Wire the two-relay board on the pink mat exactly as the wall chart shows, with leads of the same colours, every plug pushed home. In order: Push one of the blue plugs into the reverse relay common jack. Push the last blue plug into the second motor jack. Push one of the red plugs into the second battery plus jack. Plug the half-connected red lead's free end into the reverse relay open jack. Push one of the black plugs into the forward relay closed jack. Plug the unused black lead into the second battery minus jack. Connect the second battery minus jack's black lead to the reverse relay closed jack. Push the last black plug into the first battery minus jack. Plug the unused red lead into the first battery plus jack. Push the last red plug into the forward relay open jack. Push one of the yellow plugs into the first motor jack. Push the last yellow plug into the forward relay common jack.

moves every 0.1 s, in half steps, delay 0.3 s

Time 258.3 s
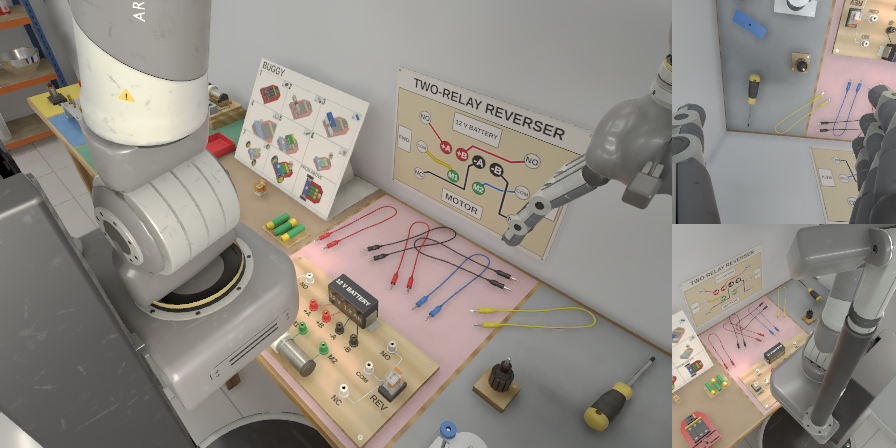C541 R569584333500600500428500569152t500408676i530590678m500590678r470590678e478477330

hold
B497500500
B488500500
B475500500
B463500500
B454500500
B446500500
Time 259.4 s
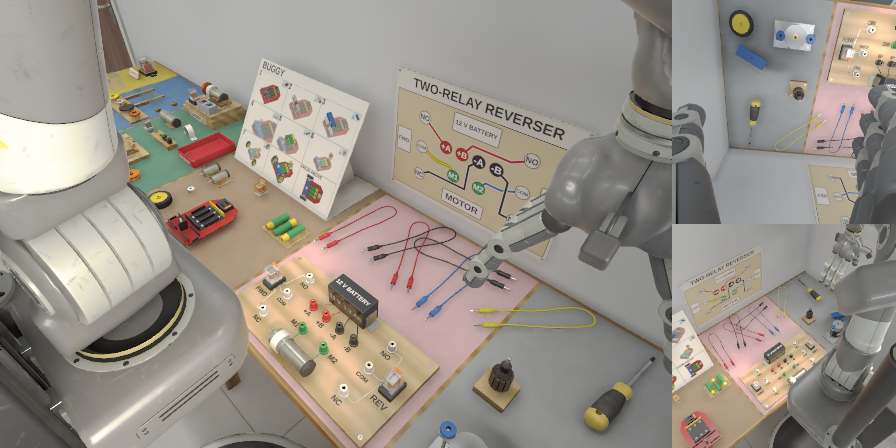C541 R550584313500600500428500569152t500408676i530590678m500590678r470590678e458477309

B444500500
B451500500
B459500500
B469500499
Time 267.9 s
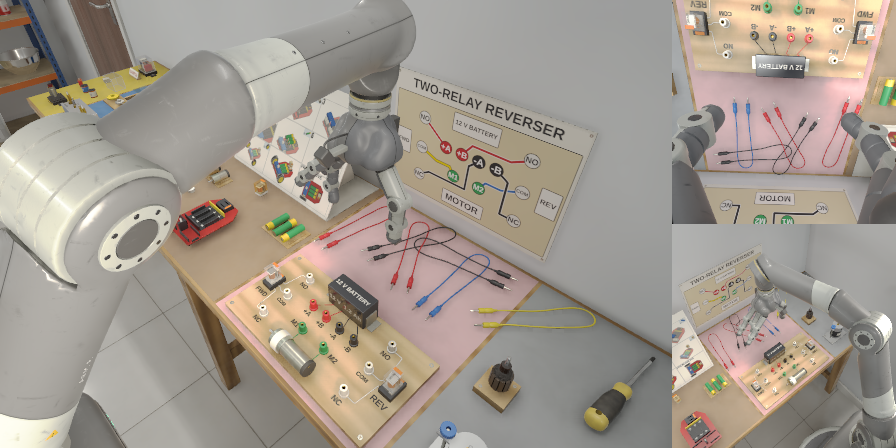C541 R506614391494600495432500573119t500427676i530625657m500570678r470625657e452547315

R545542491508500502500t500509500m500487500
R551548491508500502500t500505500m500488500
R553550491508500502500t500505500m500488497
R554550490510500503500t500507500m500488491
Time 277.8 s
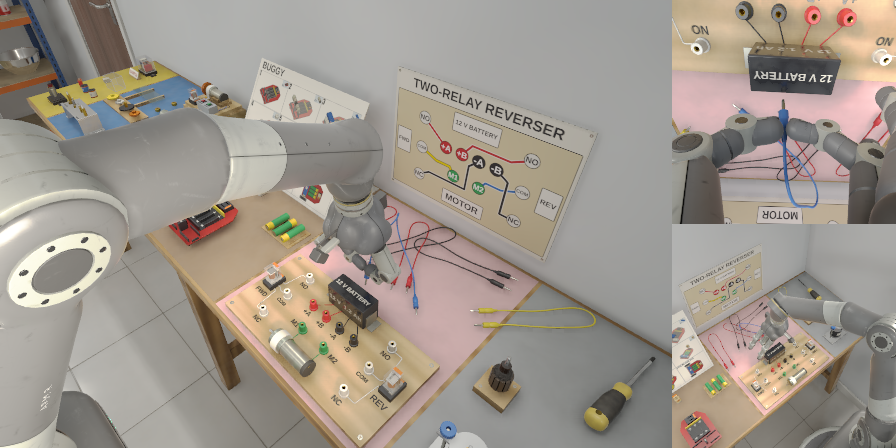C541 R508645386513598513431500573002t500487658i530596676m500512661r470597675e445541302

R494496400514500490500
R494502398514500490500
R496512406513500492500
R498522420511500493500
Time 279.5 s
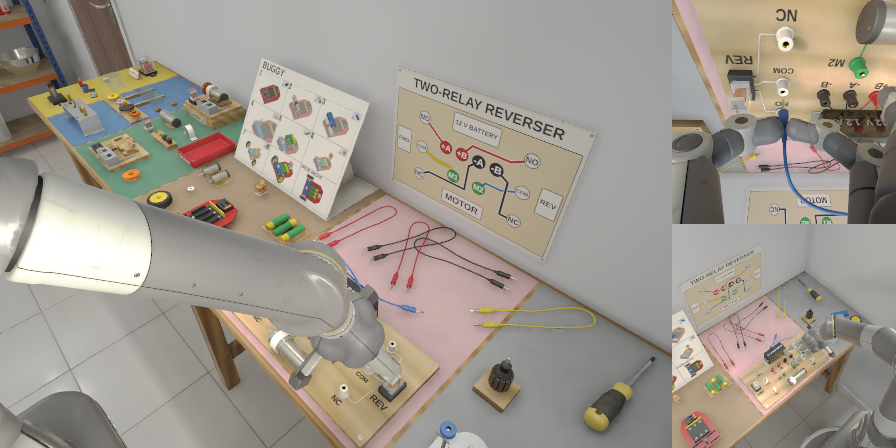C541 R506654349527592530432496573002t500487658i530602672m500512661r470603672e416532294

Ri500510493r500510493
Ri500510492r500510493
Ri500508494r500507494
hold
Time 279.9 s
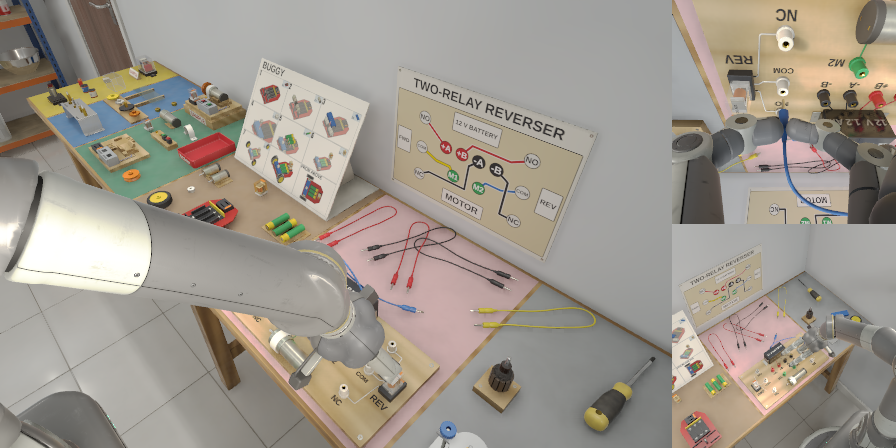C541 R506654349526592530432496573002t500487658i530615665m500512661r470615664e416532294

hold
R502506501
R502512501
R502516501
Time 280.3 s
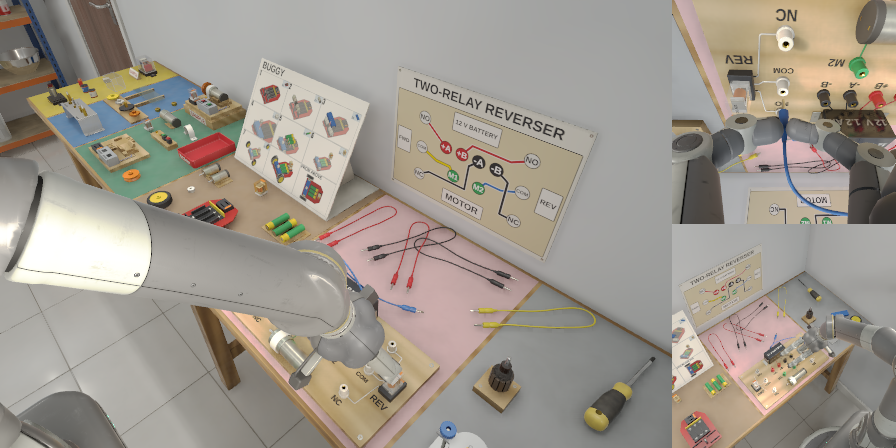C541 R506654350527592530432496573002t500487658i530623658m500512661r470622659e416532294

R500518500
R500520500
R500518500
R500512500
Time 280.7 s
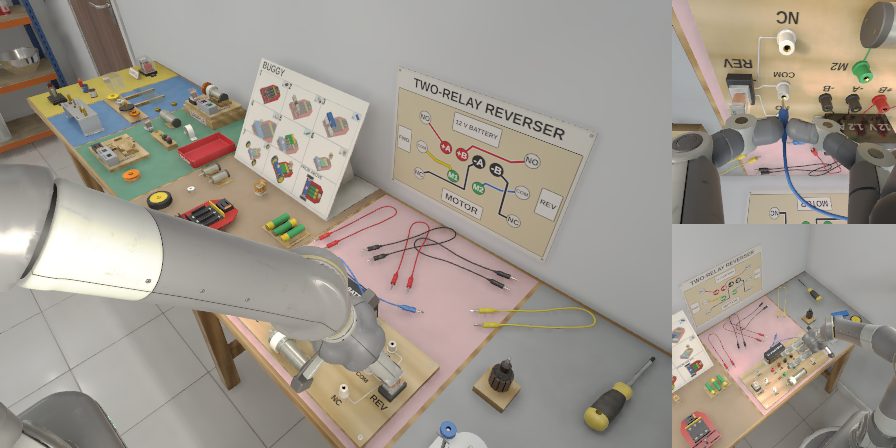C541 R506658350526592530432496573002t500487658i530623658m500512661r470622658e419533293

R498512499
hold
hold
Rt500508495i500503498m500486492r500500501
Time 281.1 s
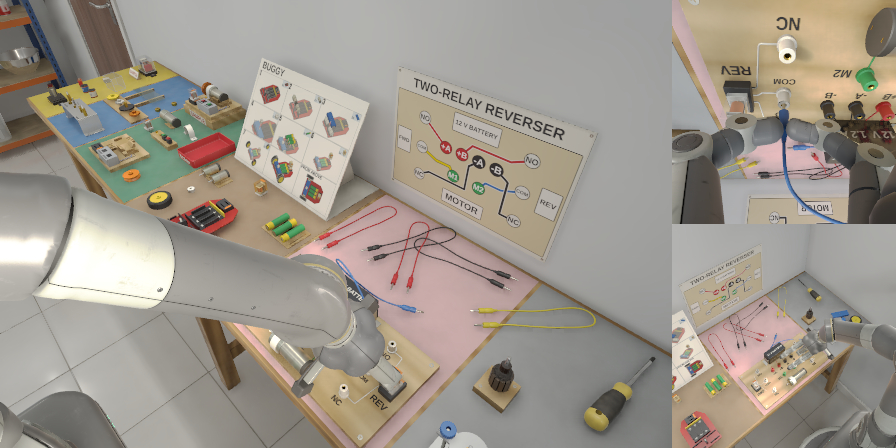C541 R506660350527592530432496573002t500487658i530623658m500512661r470622658e422533292

Rt500503499i500501499m500495498r500500501
Rt500499500i500499501m500501500r500499500
Rt500498500m500502500r500499500
Rt500496500m500504500
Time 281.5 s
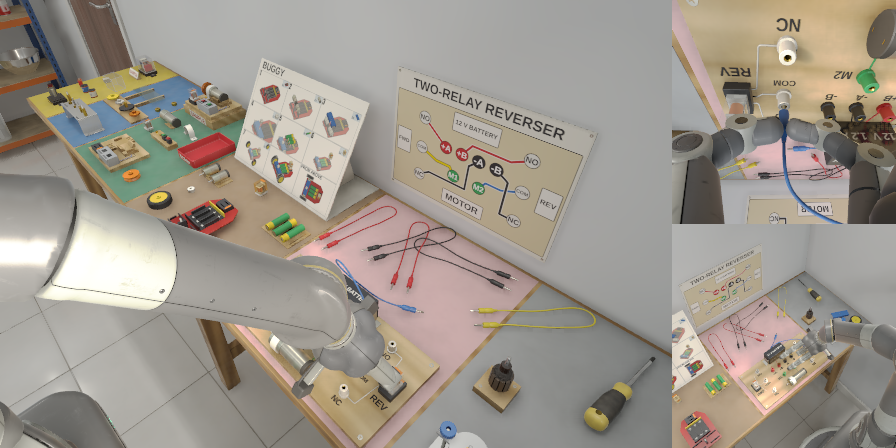C541 R506660350527592530432496573002t500487658i530624657m500512661r470623659e422533292

Rt500494500m500505500
Rt500493501i500501499r500502499
Rt500493501
Rt500494501r500502499
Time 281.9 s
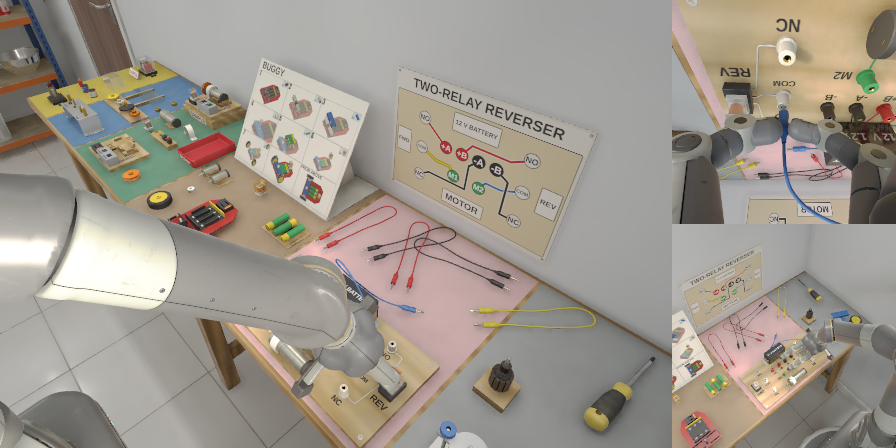C541 R506660350527592529432497573007t500485657i530623659m500516661r470621659e422533292

Ri500501499
hold
Rm500500499
R500500500
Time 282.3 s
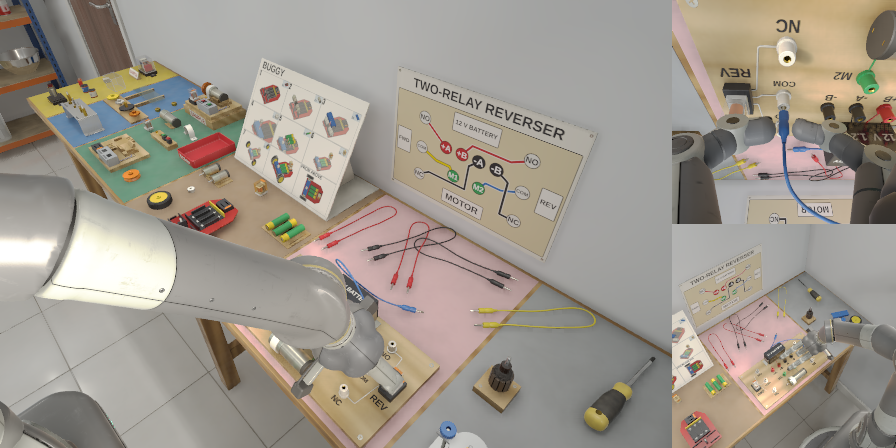C541 R506660350527592529432497573015t500479657i530624657m500518661r470624657e422533292

R502498501499500504500
R501496503496500507500t500499501
R503494505485498514500t500500501
R504490508476498522500t500502500
R506488508471500526500
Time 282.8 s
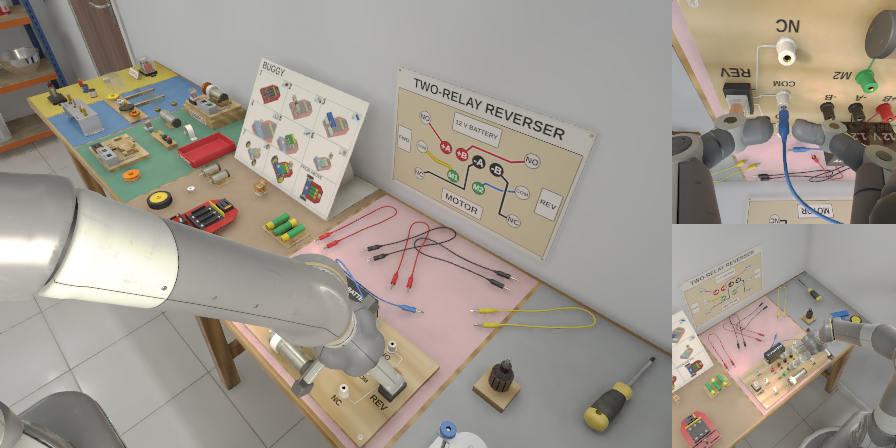C541 R506660350525593528432496573016t500478658i530624657m500517660r470624657e423533292

R506488506468500528500
R507490504473500521500
R505494504481500513500e548520507
R499496502491500508500
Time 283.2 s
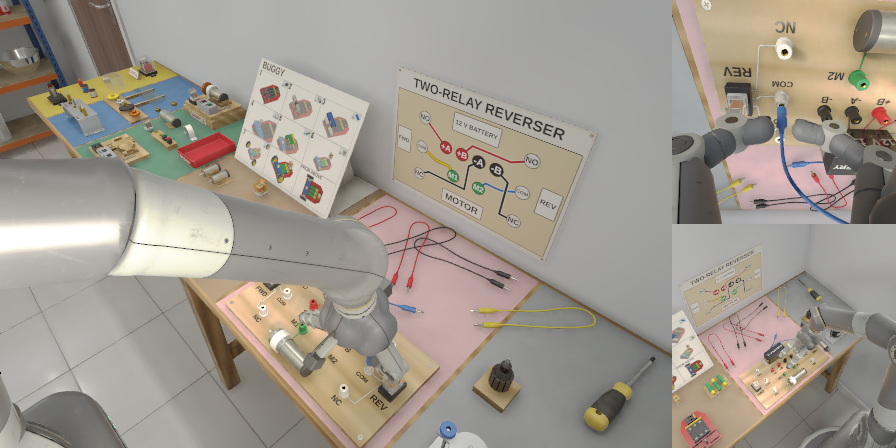C541 R507657351507599509431498573015t500479658i530624657m500518660r470624657e435537294

R500500500
hold
hold
R501498503t500504499m500496500
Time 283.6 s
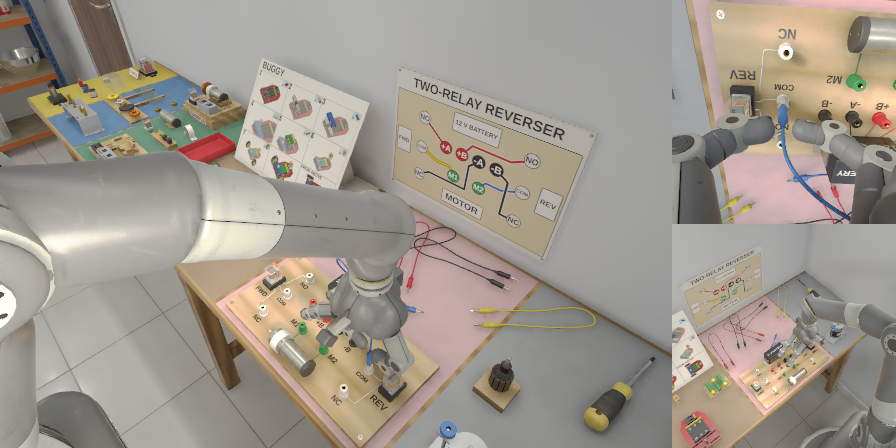C541 R507657351500600500432500573014t500479658i530624657m500518660r470624657e442539294

Rt500505499m500495500
Rt500505500
R502500501t500504500m500495500
Rt500504500m500495500
Rt500504500m500495500
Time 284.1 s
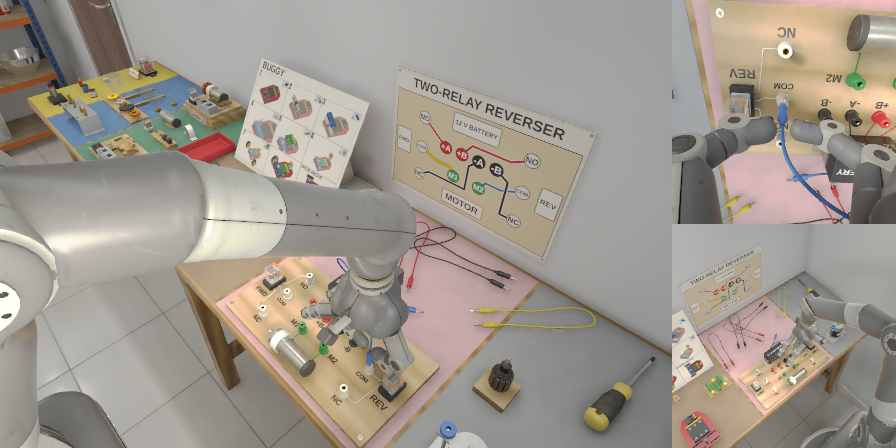C541 R507656351500600500432500573008t500483658i530624657m500514660r470624657e442539295

Rt500504500m500495500
R498502499t500504500m500495500
R496506499t500505500m500499500
R496512499t500503498i500498502m500494497r500498502
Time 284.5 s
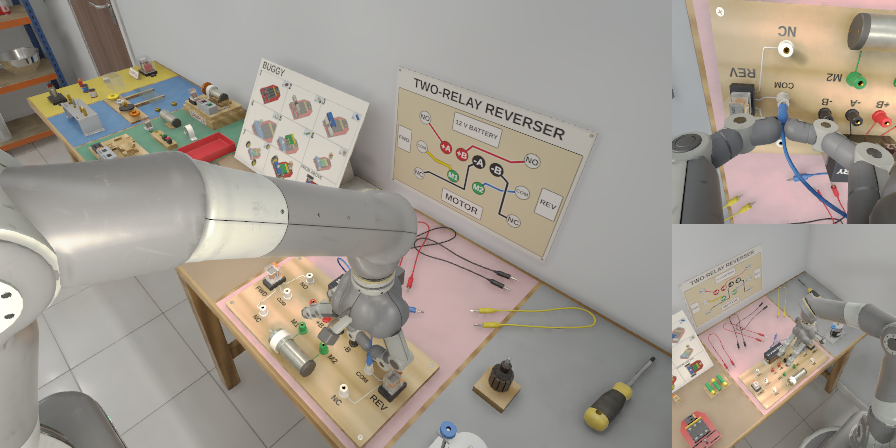C541 R508656351500600500432500573000t500487658i530624657m500509661r470624657e442540295

R498518499i500496503r500497503
R499522497i500496504r500496504
R499526497i500496503
R499526497r500499501
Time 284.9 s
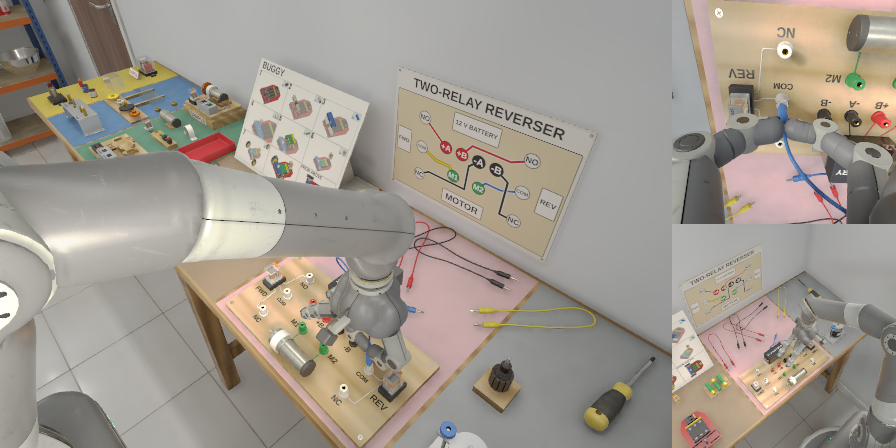C541 R507657351500600500432500573000t500488658i530623659m500510660r470623659e442540295

hold
R498512499
R498506499t500504500i500499501m500492498
R498502499
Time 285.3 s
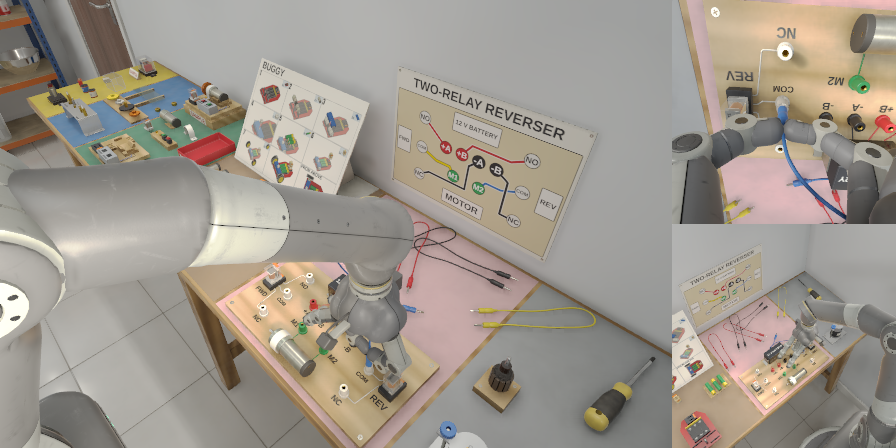C541 R507659351501600501431500573000t500487656i530618662m500509659r470621661e443540295

Rt500503500m500494499
Rm500494498
hold
hold
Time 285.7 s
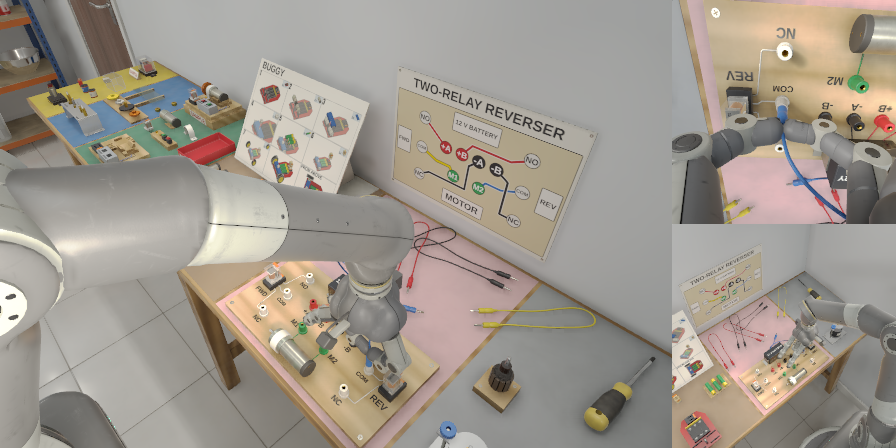C541 R507659351500600500432500573000t500487657i530617663m500509660r470621661e443540295

R500502500
R500498500
R500494500i500499501r500499500
R501492498i500498501r500499501
Rt500504498i500497502r500498501
R500496500t500503498i500494504m500495497r500494505
Ri500494504
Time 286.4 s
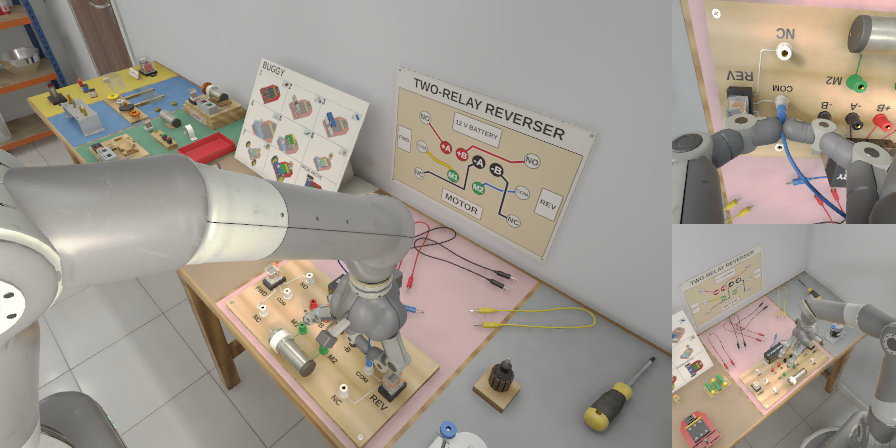C541 R507658351500600500432500573000t500487658i530617663m500509661r470619662e442540295

Ri500493504r500494505
Ri500495504r500498501
Ri500496503
R500496500
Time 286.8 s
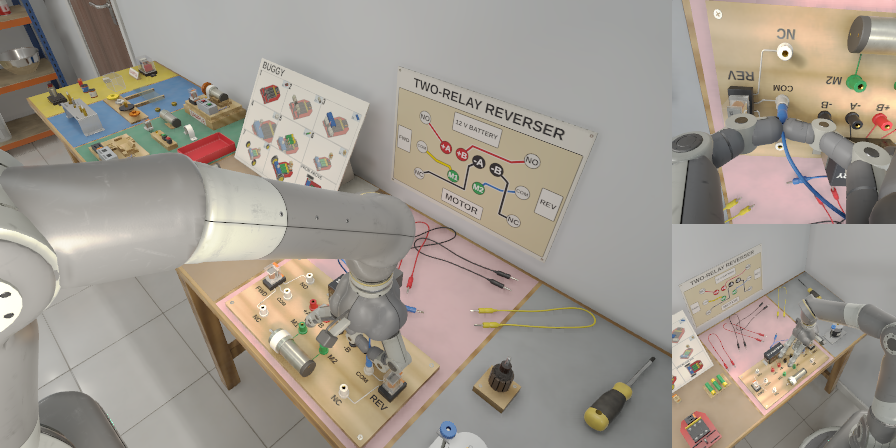C541 R507658351500600500432500573000t500487658i530609668m500509661r470614666e442539295

R500494500
hold
hold
Rr500505496
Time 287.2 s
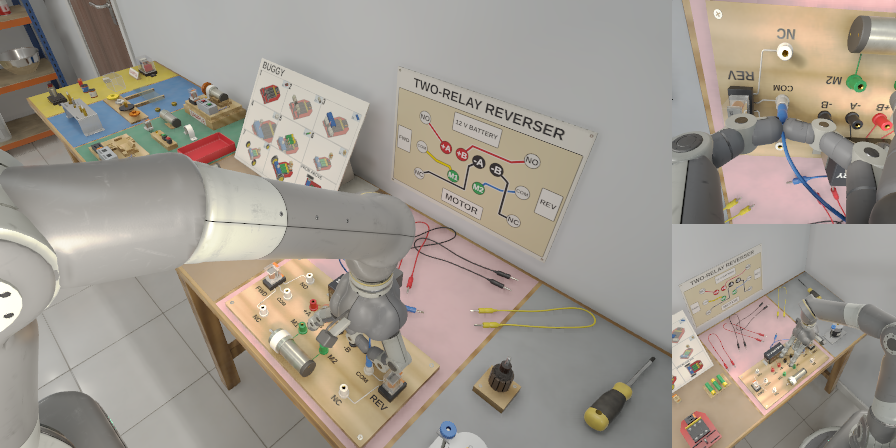C541 R507657351500600500432500573000t500487658i530606671m500509661r470608670e442539295

Rt500499499i500504497m500500498
Rt500492499i500513491m500509498r500513490
Rt500488500i500516489m500514499r500512491
Rt500489500i500513490m500513500
Rt500493500i500507494r500506495
Rr500505496
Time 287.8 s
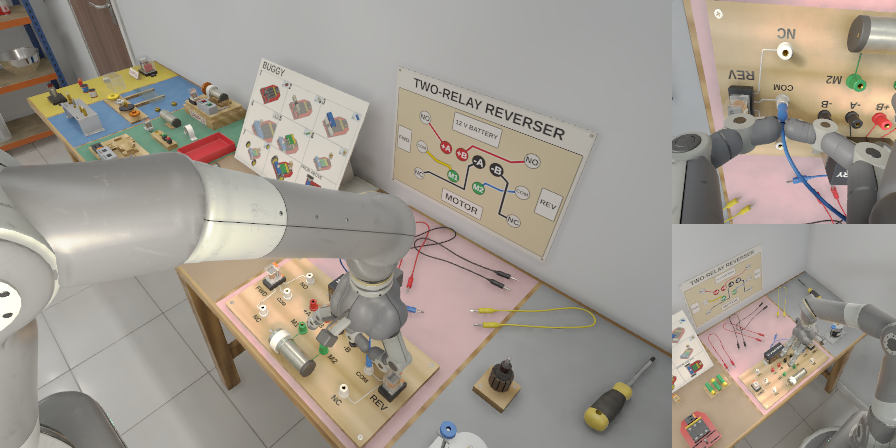C541 R507657351500600500432500573007t500483658i530614665m500513660r470612668e442539295

R498500499i500502498r500505496
Rr500505496
Rr500505495
Rr500505496
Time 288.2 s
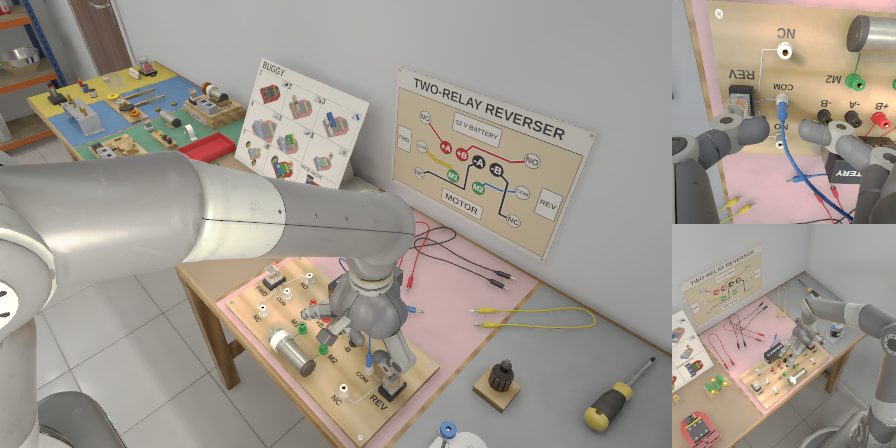C541 R507657351500600500432500573026t500474658i530624658m500524660r470618663e442539295

Rr500505496
R500496500
R500490500r500502498
R500480500500502500500
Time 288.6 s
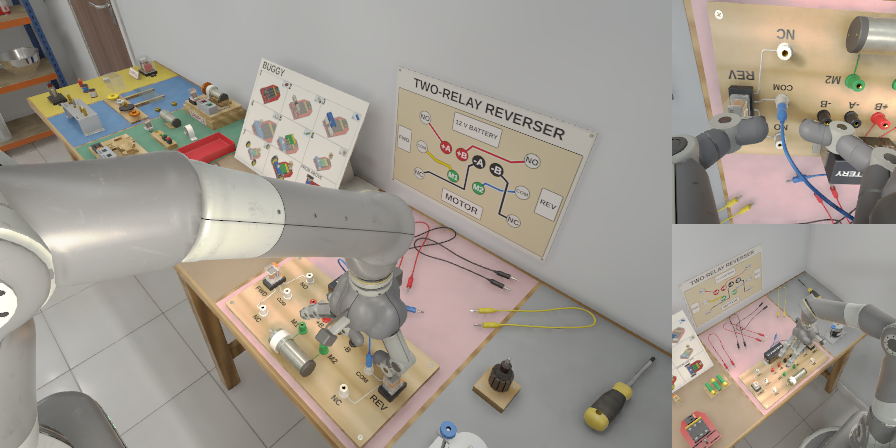C541 R507657351500600500432500573027t500474658i530624657m500524660r470623658e442539295

R503460505500510500500
R507444511500522500500
R510440520501544503500
R515444526501564503500
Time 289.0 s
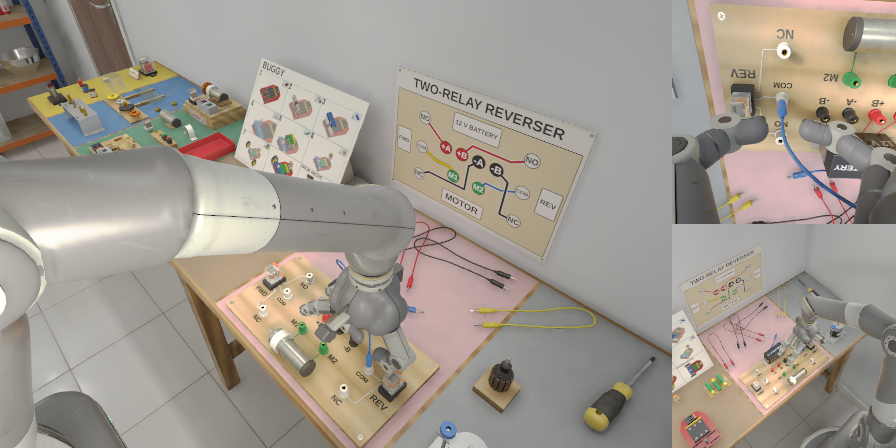C541 R507652351500600500434500575027t500473658i530624657m500524660r470624657e439538295

R517462526502578501500
R515482526504584501500
R513494525506586502500
R516498524504586499500
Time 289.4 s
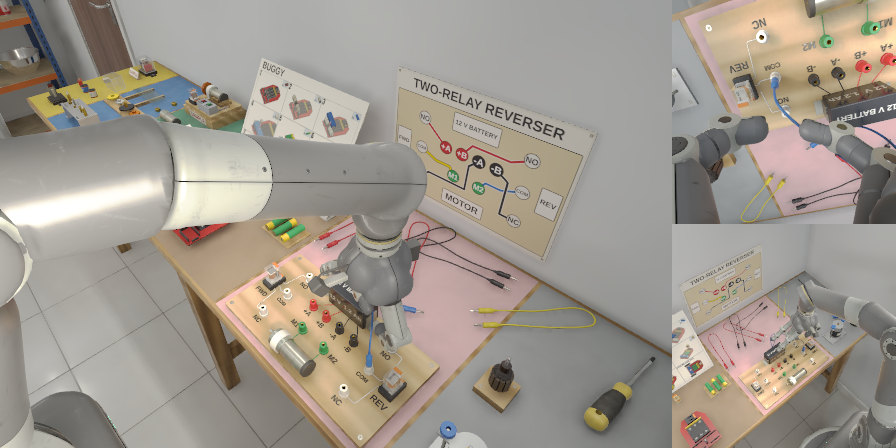C541 R510640357500600502482498598027t500474658i530625657m500524660r470624657e438538297

R514500523503584499500r500501499
R511500524505584497500
R512500523505586497500
R512500523503586497500
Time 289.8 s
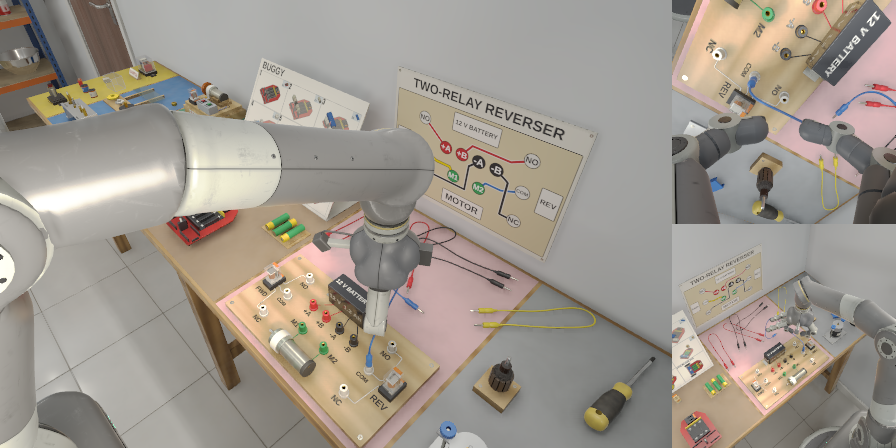C541 R513639362502600504538496592027t500474658i530625657m500524660r470624658e439539301

R513500525501586496500
R513500525502586494500e507506517
R511500524502586494500
R514500523502586494500
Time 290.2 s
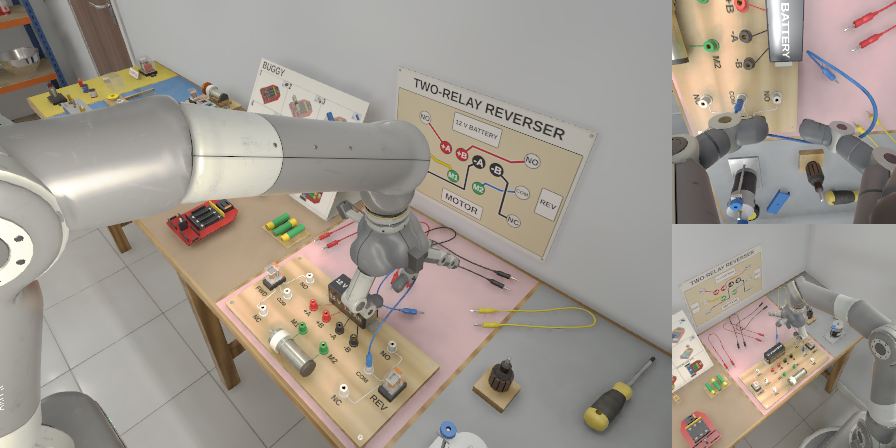C541 R517639368507600503591492541027t500474658i530625657m500524660r470625657e439539305

R513500525499586496500
R513502525499586496500
R515508526499586496500
R516516528497586495500
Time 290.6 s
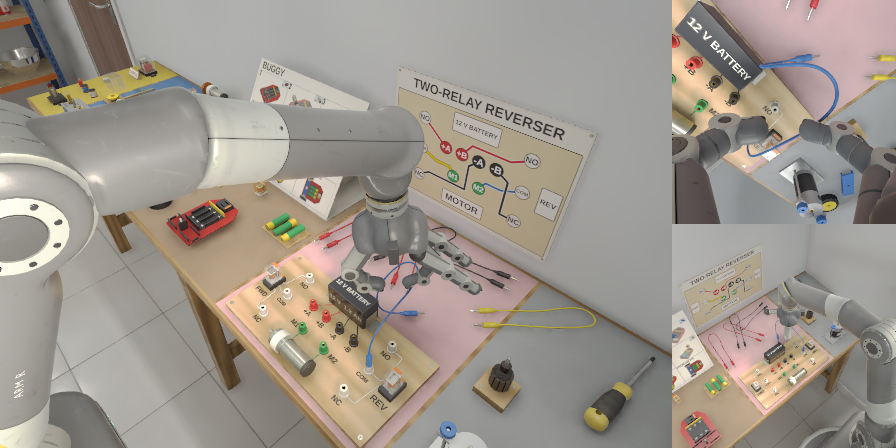C541 R519639373511599498598489485027t500474658i530625657m500524660r470625657e442541311

R519536533497584497500
R520556538497582497500
R522568538497580497500
R520566536497574497500
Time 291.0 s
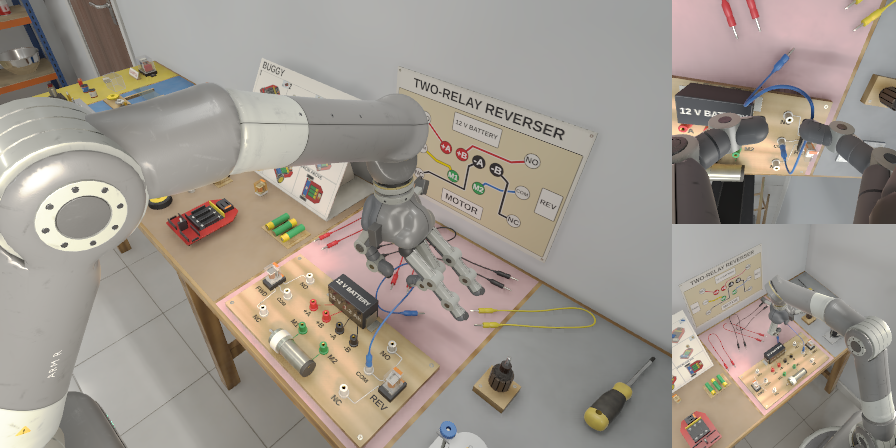C541 R523643379509599489568486428027t500474658i530625657m500524660r470625657e447547321

R516552528499556497500e534544540
R511534518499536497500e523530522
R506514506501518498500
hold
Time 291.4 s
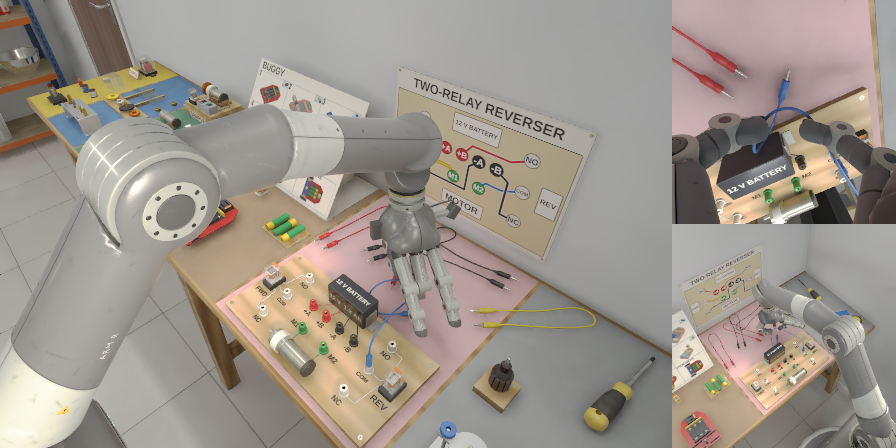C541 R527658387503598483517483403027t500474658i530625657m500524660r470625657e456559334

hold
R498500499500498500500
hold
hold
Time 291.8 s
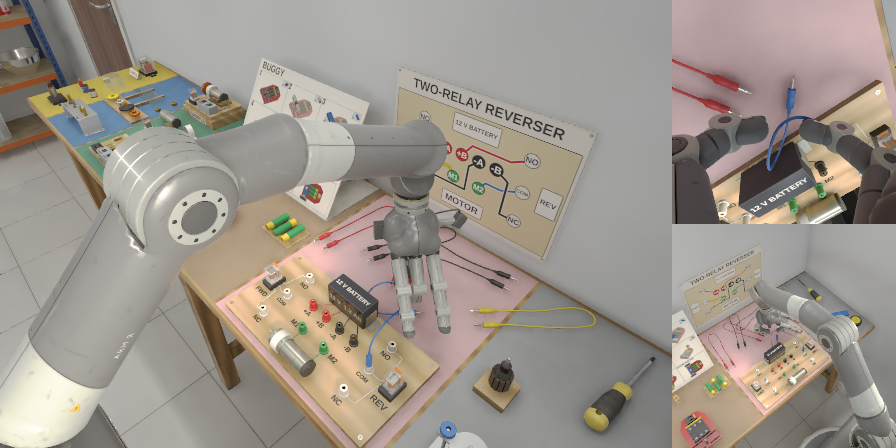C541 R528659387502598483512483402027t500474658i530625657m500524660r470625657e457561335

hold
R500502500
hold
hold
hold
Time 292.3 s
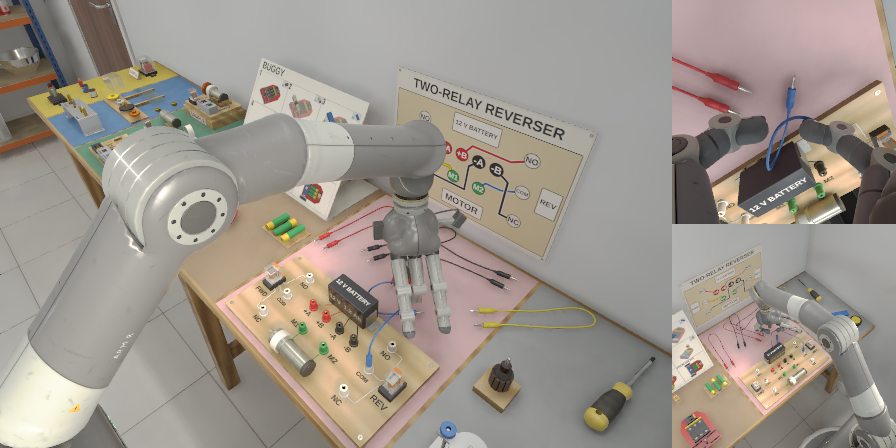C541 R527659387502598483513483402027t500474658i530625657m500524660r470625657e457561335

R500506494500498500500m500499499
R497516489500494500500t500503499i500496504m500496498r500495504
R495528482500490500500t500501500i500500501m500499500r500500501
R495538477500490500500t500502499i500497503m500497499r500497502
R496542480500492500500t500502499i500496504m500497499r500494505
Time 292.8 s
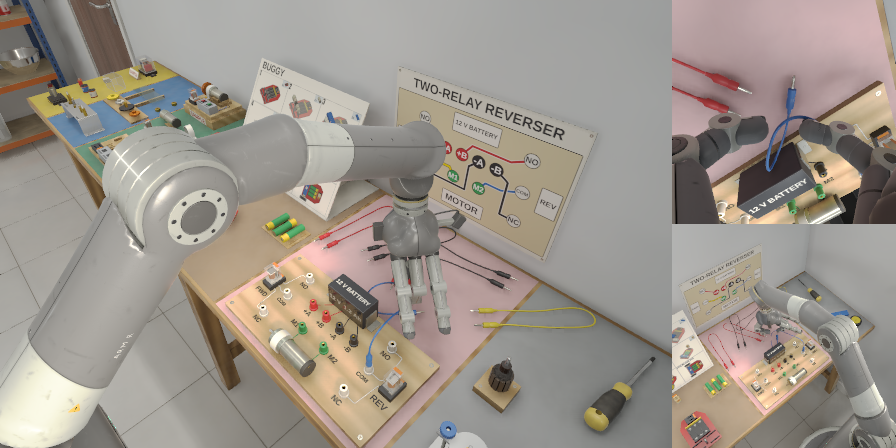C541 R527661386503598483514482403027t500474658i530624657m500524660r470625657e457560334

R496540486500494500500t500499500i500501498m500500501r500502498
R497534495500496500500t500501500i500501499m500498500r500501500
R499528497t500502500i500496503m500498500r500495504
R500518500t500502501i500503498m500499501r500502498
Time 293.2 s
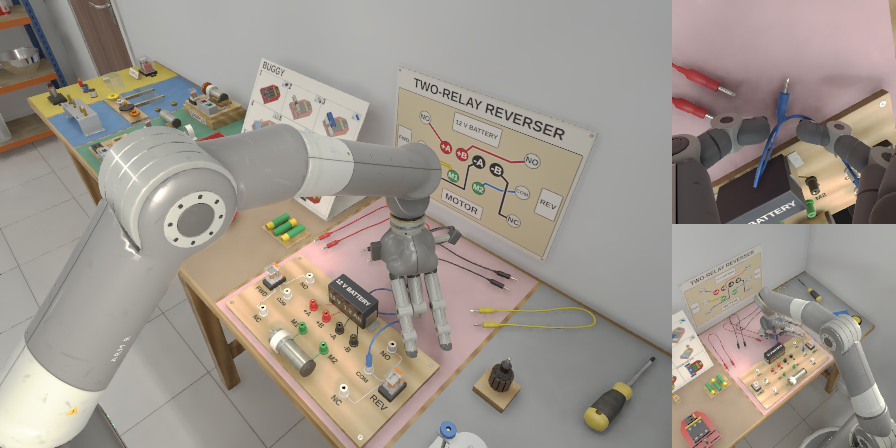C541 R526669382504598483521482404021t500476657i530620661m500520659r470620661e458560333

R500510500t500501500i500502498m500499500r500502498
Rt500501500i500497502m500497499r500498501
Rt500500501i500502498m500501500r500503498
Rt500500502i500503497m500501501
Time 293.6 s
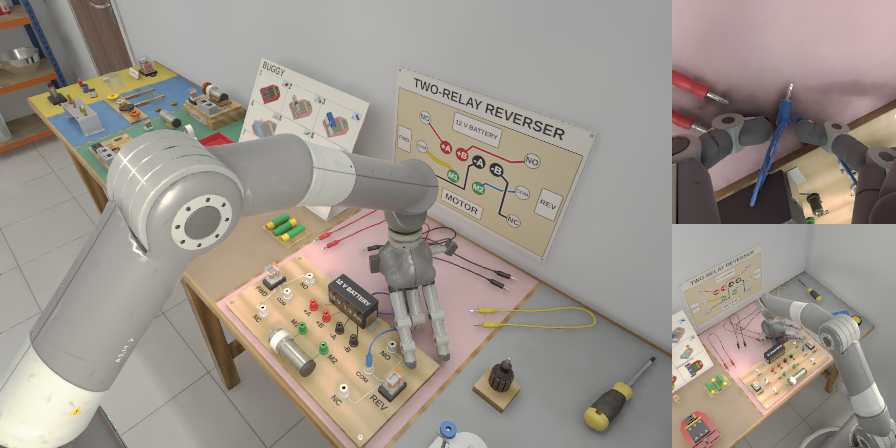C541 R526673382504599483522483404018t500478657i530623658m500520660r470622659e459561334

Ri500504497
Rt500500503i500506495
Rt500504502m500495500
R501508496
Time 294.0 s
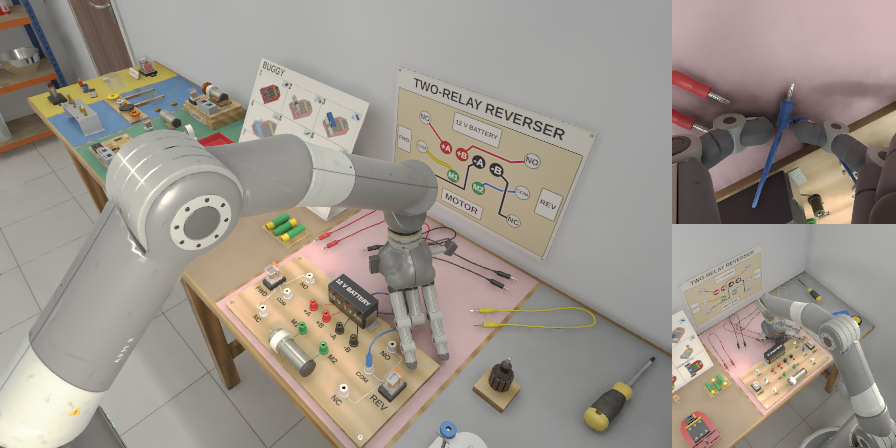C541 R526673382504599484522483404018t500478656i530619662m500520660r470624657e459561334

Rt500504501m500495500
Rt500503501m500495500
Rt500503501m500495500
Rt500503501m500495500
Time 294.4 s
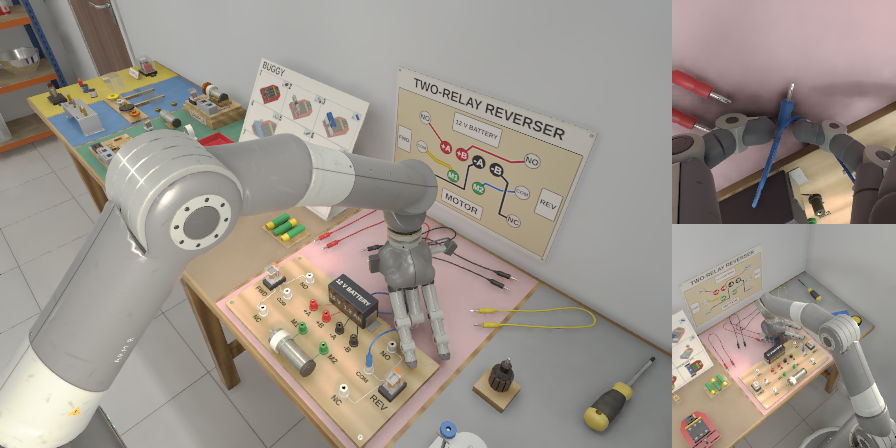C541 R526673382504599484522483404012t500481657i530624658m500516660r470624658e459561334

Rt500503501m500495500
Rt500504501m500495500
Rt500499500m500498499
Rt500502499i500499500m500495497r500499500
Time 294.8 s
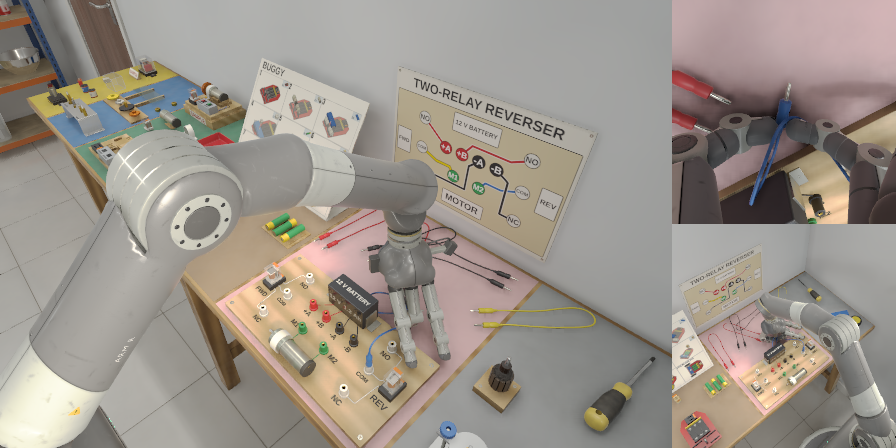C541 R526673382504599484522483404004t500483657i530624658m500511661r470624658e459561334

Rt500504498i500496503m500492495r500496503
Ri500493506r500493506
R501504496i500494505m500492496r500494505
R501500496t500505499i500495504m500492496r500495504
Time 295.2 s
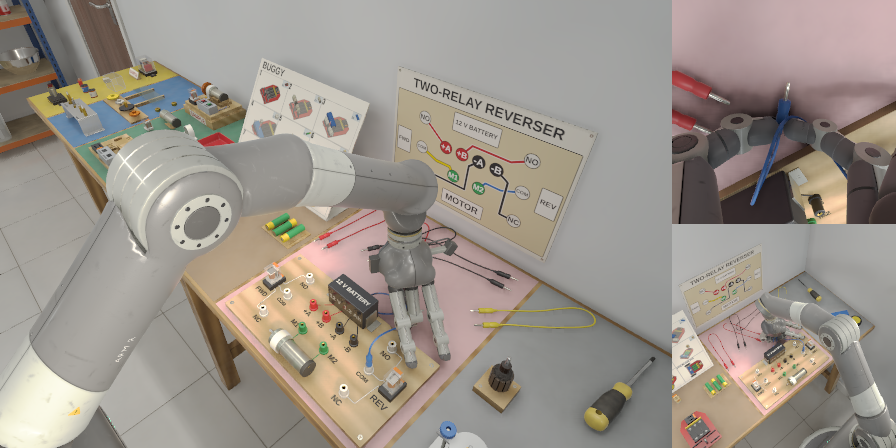C541 R526674382504599484522483404002t500483657i530621660m500509660r470621660e459561334

R501488496i500495504r500495504
R501470498t500505498i500495503r500495503
R499452502500494500500
R497442503499484502500
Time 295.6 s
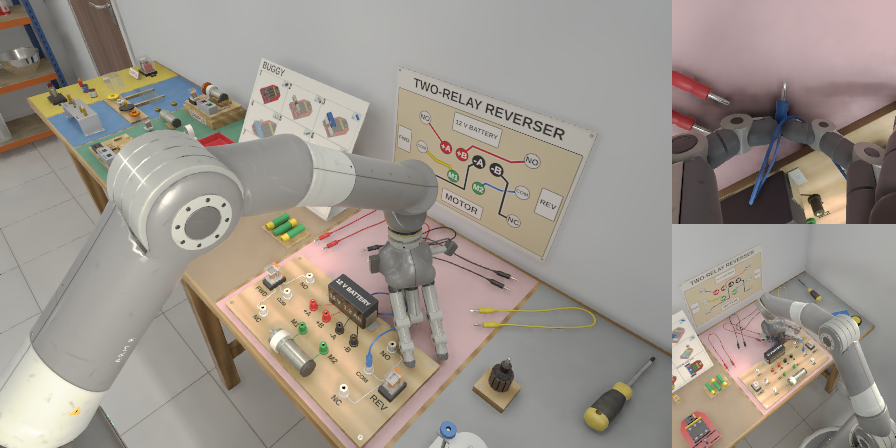C541 R526673382504598483522483404001t500484658i530612668m500508660r470612668e458561334

R496440507501464504500
R494444513500440506500
R491450516500426508500
R491456516497420510500t500505497i500505497m500492495r500505497e498488479
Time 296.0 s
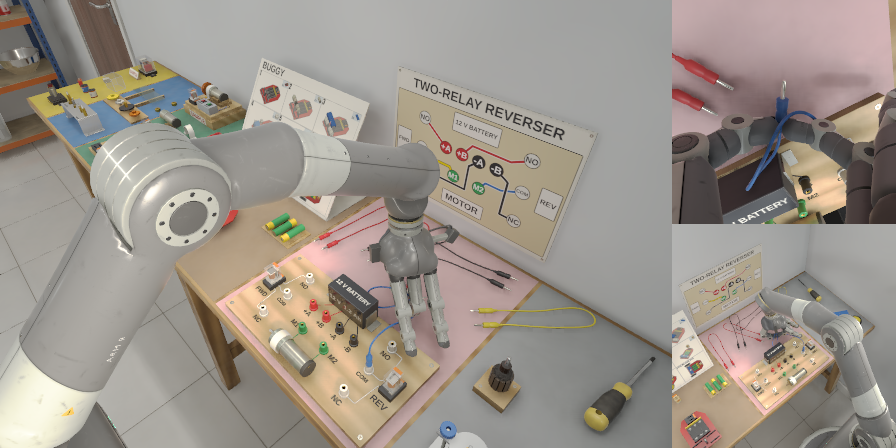C541 R526663382505599483531483406001t500484658i530603673m500508660r470603673e455557331

R491466516495416509500
R491478514495416509500
R491488514493414508500
R495496509494414506500
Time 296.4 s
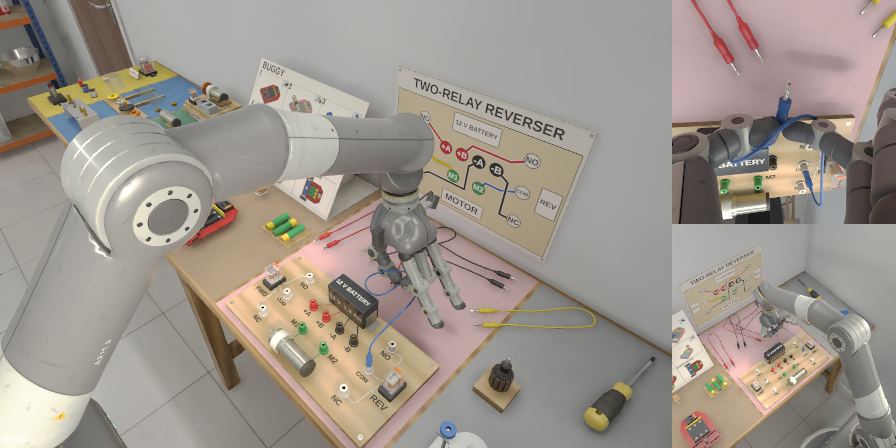C541 R524652386507599486578485439001t500484658i530604673m500508660r470604673e454554327

R495500509492416506500
R493500508491416503500
R493502510491416501500
R493500508492416500500e500492481
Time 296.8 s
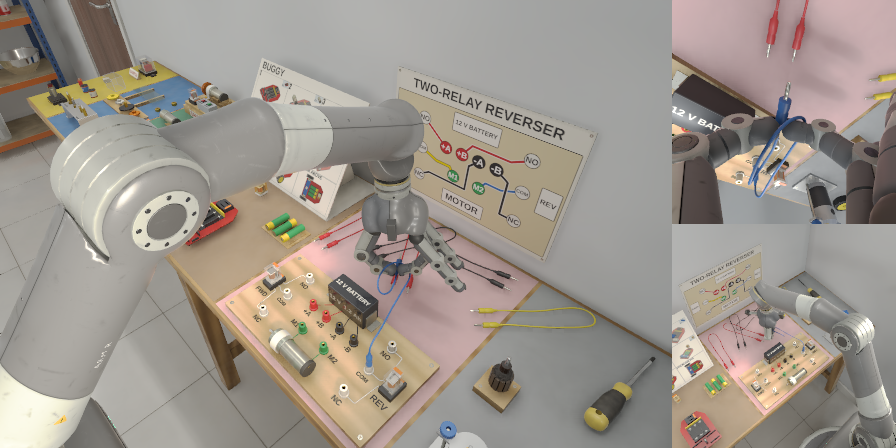C541 R523650388511599487599489500001t500484658i530608671m500508660r470607671e454553325

R493500508492416500500
R493500508492416498500
R493500510491416495500
R493500508491414495500
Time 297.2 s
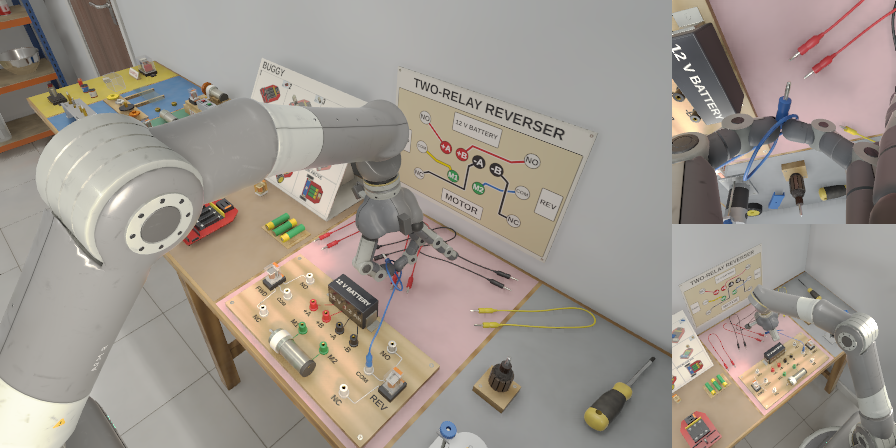C541 R521650391519598490573492567001t500484658i530608671m500508660r470608671e453551321

R496500507494414494500
R493502508496416492500
R493506510498416493500e502490461
R492514512498416493500e513496460
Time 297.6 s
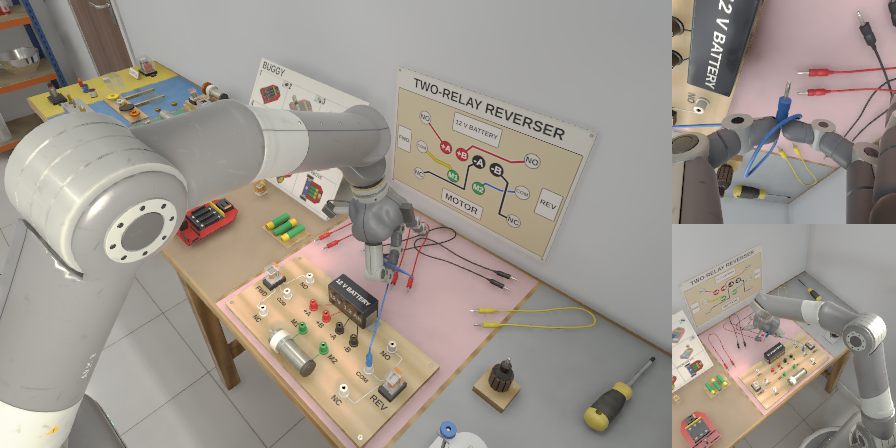C541 R520650393526597498524496597001t500484658i530608671m500508660r470608671e451548316

R494522511499422491500e516502463
R491530510500430492500
R487534502502448494500
R485534493503470499500
